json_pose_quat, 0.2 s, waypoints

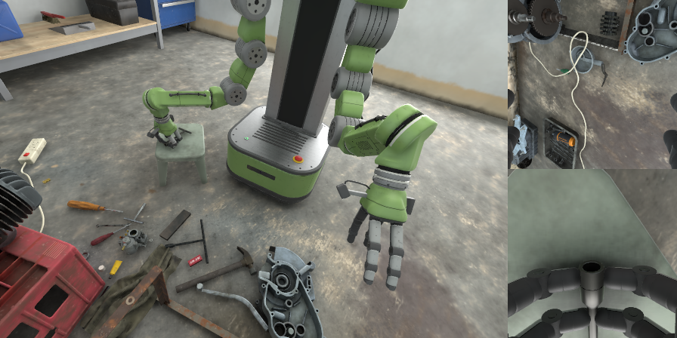R 305 -437 186, -19 -6 -98, 0 -100 6, 13, tips 18 -14 130, 18 14 129, -18 9 130, -18 -10 130. L 615 392 477, 50 18 -85, -83 -16 -53, 126, tips 18 74 147, 18 -74 147, -18 -74 147, -18 74 147. Camera 941 249 907, -67 -27 -69, -46 88 11
{"right": {"position": [0.305, -0.437, 0.186], "rotation": [0.029, 0.995, -0.003, -0.093], "gripper": 0.013, "thumb": [0.018, -0.014, 0.130], "index": [0.018, 0.014, 0.129], "middle": [-0.018, 0.009, 0.130], "ring": [-0.018, -0.010, 0.130]}, "left": {"position": [0.615, 0.392, 0.477], "rotation": [0.237, -0.748, 0.603, -0.143], "gripper": 0.126, "thumb": [0.018, 0.074, 0.147], "index": [0.018, -0.074, 0.147], "middle": [-0.018, -0.074, 0.147], "ring": [-0.018, 0.074, 0.147]}}

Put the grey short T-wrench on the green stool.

{"right": {"position": [0.305, -0.437, 0.184], "rotation": [0.029, 0.995, -0.003, -0.094], "gripper": 0.000, "thumb": [0.018, -0.009, 0.127], "index": [0.018, 0.006, 0.125], "middle": [-0.018, 0.001, 0.126], "ring": [-0.018, 0.001, 0.124]}, "left": {"position": [0.615, 0.392, 0.476]}}
